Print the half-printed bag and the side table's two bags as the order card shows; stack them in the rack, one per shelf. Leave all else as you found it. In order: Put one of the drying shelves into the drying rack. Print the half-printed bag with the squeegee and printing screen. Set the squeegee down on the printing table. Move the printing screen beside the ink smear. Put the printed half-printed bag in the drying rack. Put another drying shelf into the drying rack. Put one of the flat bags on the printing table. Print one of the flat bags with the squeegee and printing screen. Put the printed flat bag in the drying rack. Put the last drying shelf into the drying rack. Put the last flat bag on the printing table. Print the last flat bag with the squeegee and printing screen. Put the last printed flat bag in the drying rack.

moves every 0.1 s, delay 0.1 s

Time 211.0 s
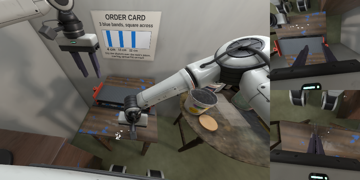C547 R499636299500600500401500512002e560525299 L451567340500600500401500511054e394513293 E506547

R501491500
R501477500
R500466500
R500461499 L500500500
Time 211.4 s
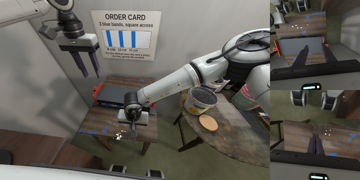C547 R499629299500600500401500512002e562522298 L451567340500600500401500511054e394513293 E506547

R500456500499500501500
R500452500499500502500e515472491
R500449500500500502500
R500448500500500503500
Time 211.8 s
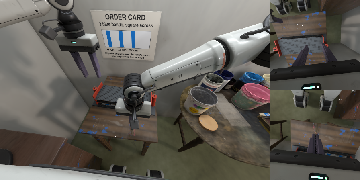C547 R499606299497600501401497512002e569508294 L451567340500600500401500511054e394513293 E506547

R500448500500500503500
R500448500500500503500
R500449500500500502500
R500449501500500502500e510480487
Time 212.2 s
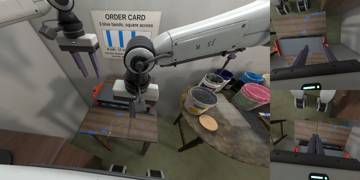C547 R499585299493600501401493512002e576501290 L451567340500600500401500511054e394513293 E506547

R499448501500500503500e509480486
R500448500500500503500e509483487
R504450501500500503500e511486487
R510452503500500504500e515489486
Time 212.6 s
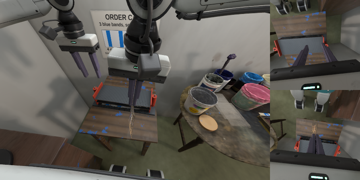C547 R499562299488599501401488512002e580493284 L451567340500600500401500511054e394513293 E506547

R521457506500500504500
R532465509500500505500
R540475511500499505500
R545483512501499505500
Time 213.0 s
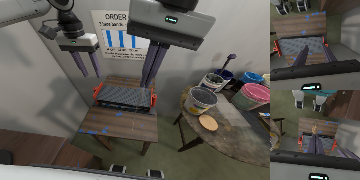C547 R510544302481598502403481512002e591490277 L451567340500600500401500511054e394513293 E506547

R547486513501500505500e538512481
R548487513500500504500e534512480
R548487513500500504500e530514482
R547487513501500504500e526514482
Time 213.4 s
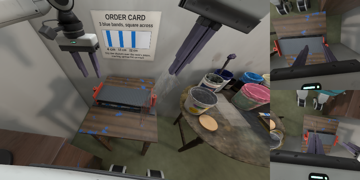C547 R531537308473596503404473511002e608496269 L451567340500600500401500511054e394513293 E506547

R547487513501500504500e522513483
R547486513500500504500e518512485
R545487513500500504500e514510488
R541488512501499504500e511508490
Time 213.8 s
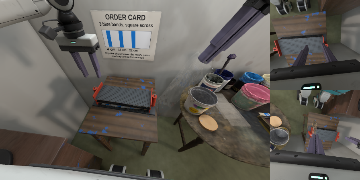C547 R552531313466594503407466511002e618502262 L451567340500600500401500511054e394513293 E506547

R532491509501499503500e507505493
R522494506500500502500
R511497503
hold
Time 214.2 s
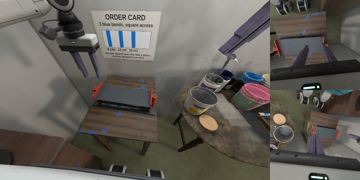C547 R565528317461592503408461510002e622505258 L451567340500600500401500511054e394513293 E506547

hold
hold
hold
hold
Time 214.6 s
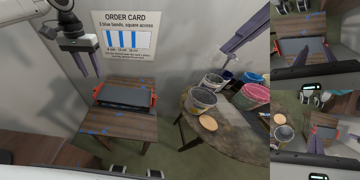C547 R565528317462592504408461510002e622505258 L451567340500600500401500511054e394513293 E506547

hold
hold
hold
hold
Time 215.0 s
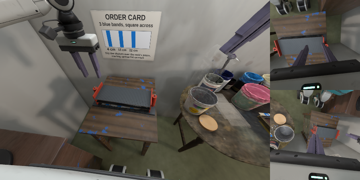C547 R565528317462592504408461510002e622505258 L451567340500600500401500511054e394513293 E506547

hold
hold
hold
hold
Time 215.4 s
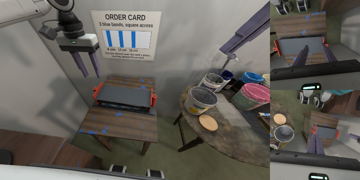C547 R565528317462592504408461510002e622505258 L451567340500600500401500511054e394513293 E506547

hold
hold
hold
hold
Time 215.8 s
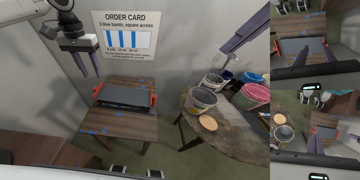C547 R565528317462592504408461510002e622505258 L451567340500600500401500511054e394513293 E506547

R500497500 L500497500
R500490500e500491499 L500490500e500491500
R500482500e500482499 L500482500e500483500
R500478499e500479500 L500477500e500479500
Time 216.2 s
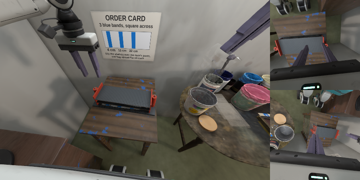C547 R565527317461592504408461510002e622506258 L451566340500600500401500511054e394513293 E506547

R500478500e500480500 L500478500e500480500
R500482501e501481500 L500482500e500481500
R500489500e502486499 L500490500e499486500
hold
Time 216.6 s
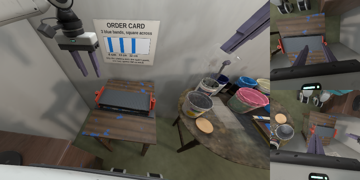C547 R565528317462592504408461510002e622505258 L451567340500600500401500511054e394513293 E506547

hold
hold
hold
hold
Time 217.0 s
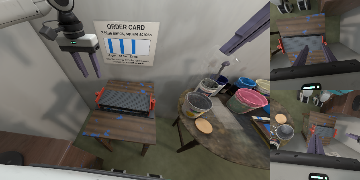C547 R565528317462592504408461510002e622505258 L451567340500600500401500511054e393513293 E506547

R500500500
hold
B500500496
B500500490
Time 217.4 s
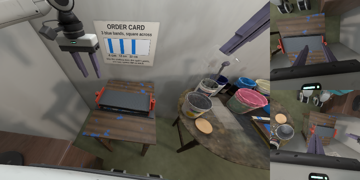C547 R565528317462592504408461510002e622505258 L451567340500600500401500511054e393513293 E506547

B500500484
B500500479
L501500500 B500500473
B500500466
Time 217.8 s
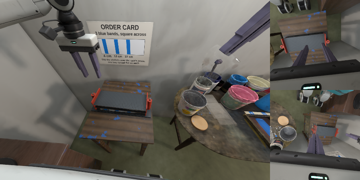C547 R565528317462592504408461510002e622505259 L451567340500600500401500511054e393513292 E506547

R501500500 B500500460
B500500455
B500500451
R500500499 B500500446
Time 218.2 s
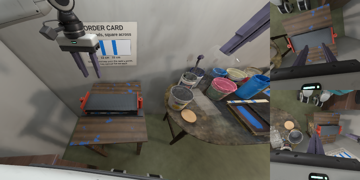C547 R565528317462592504408461510002e621505260 L451567340500600500401500511054e392513291 E506547

L501500501 B500500441
B500500437
B500500433
B500500429
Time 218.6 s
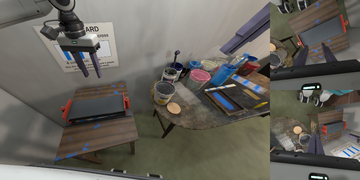C547 R565528316461592504408461510002e622505258 L451567340500600500401500511054e394513293 E506547

R501500500 B500500426
B500500424
R500500500500501500500 B500500422
B500500419
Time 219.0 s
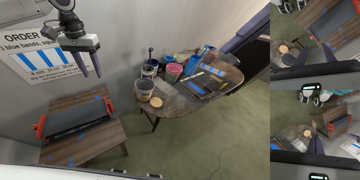C547 R566528316461592504408461510002e621505262 L451567340500600500401500511054e392513290 E506547

B500500418
B500500417
B500500417
B500500417
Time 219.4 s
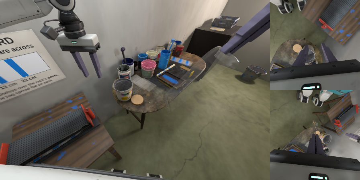C547 R566528316461592504408461510002e621505262 L451567340500600500401500511054e392513290 E506547

B500500418
B500500419
B500500420
B500500421
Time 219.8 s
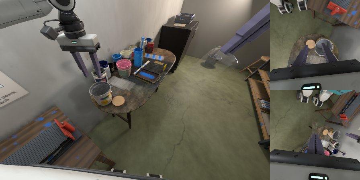C547 R566528316461592504408461510002e621505262 L451567340500600500401500511054e392513290 E506547

B500500424
B500500427
B500500430
B500500433
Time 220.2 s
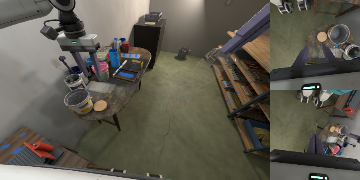C547 R566528316461592504408461510002e622505258 L451567340500600500401500511054e394513293 E506547

B500500438
B500500442
B500500446
B500500451
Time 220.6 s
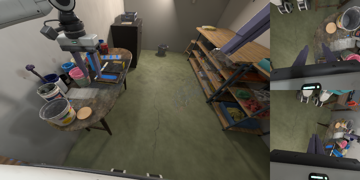C547 R566528316461592504408461510002e621505260 L451567340500600500401500511054e392513291 E506547

B500500457
L499500500 B500500462
R499500500 B500500467
B500500473
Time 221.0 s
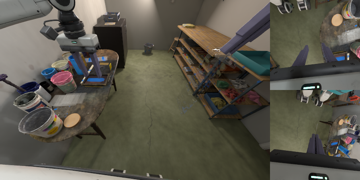C547 R566528316461592504408461510002e622505259 L451567340500600500401500511054e393513292 E506547

B500500479
L499500499 B500500486
R499500501500499500500 B500500492
hold
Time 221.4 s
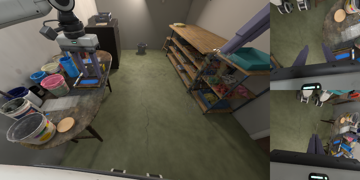C547 R565528317461592504408461510002e622505258 L451567340500600500401500511054e394513293 E506547

hold
hold
hold
hold
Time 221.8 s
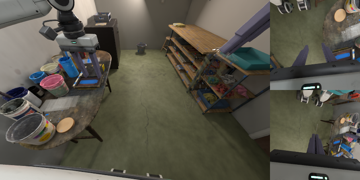C547 R565528317461592504408461509002e622505258 L451567340500600500401500511054e394513293 E506547

B501500500
B504500500
B510500500
B516500500
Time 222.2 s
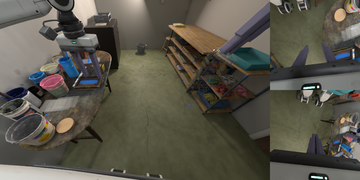C547 R565528317461592504408461509002e622505258 L451567340500600500401500511054e394513293 E506547

B522500500
B527500500
B532500500
B537500500
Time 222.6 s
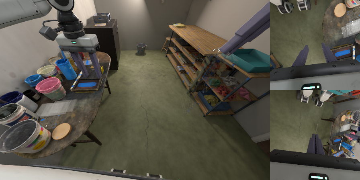C547 R565528317461592504408461509002e622505257 L451567340500600500401500511054e393513291 E506547

B543500500
B547500500
B551500500
B555500500
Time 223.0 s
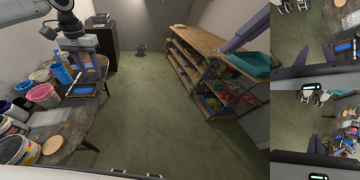C547 R565528317461592504408461509002e622505255 L451567340500600500401500511054e393513290 E506547

B559500500
B562500500
B564500500
B567500500
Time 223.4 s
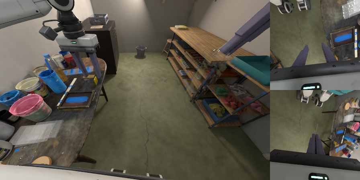C547 R565528317461592504408461509002e622505255 L451567340500600500401500511054e393513289 E506547

B569500500
B570500500
B571500500
B572500500
